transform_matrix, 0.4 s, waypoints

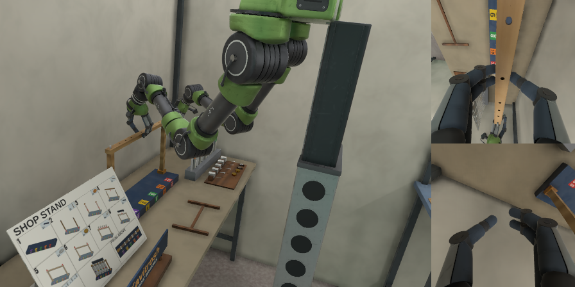R 651 -517 238, 33 14 -93, -55 83 -7, 20, tips 0 -19 145, 12 18 146, -12 18 146. L 607 -121 315, -4 -19 -98, 100 3 -5, 18, tips 0 17 145, 12 -18 147, -12 -18 146. Base. Camera -105 1002 794, 30 -89 -36, -93 -35 10
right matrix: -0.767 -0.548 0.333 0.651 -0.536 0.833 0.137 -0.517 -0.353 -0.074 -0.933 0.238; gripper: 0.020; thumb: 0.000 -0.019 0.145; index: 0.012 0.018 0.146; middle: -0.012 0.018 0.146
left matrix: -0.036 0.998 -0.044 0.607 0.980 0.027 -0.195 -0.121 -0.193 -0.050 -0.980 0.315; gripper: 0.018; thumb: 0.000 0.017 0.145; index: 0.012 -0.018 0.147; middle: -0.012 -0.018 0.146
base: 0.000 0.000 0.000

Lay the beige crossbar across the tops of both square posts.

right matrix: -0.767 -0.548 0.333 0.652 -0.536 0.833 0.137 -0.517 -0.353 -0.074 -0.933 0.238; thumb: 0.000 -0.019 0.146; middle: -0.012 0.017 0.146
left matrix: -0.036 0.998 -0.044 0.607 0.981 0.027 -0.194 -0.121 -0.193 -0.051 -0.980 0.315; gripper: 0.023; thumb: 0.000 0.020 0.145; index: 0.012 -0.021 0.147; middle: -0.012 -0.021 0.146
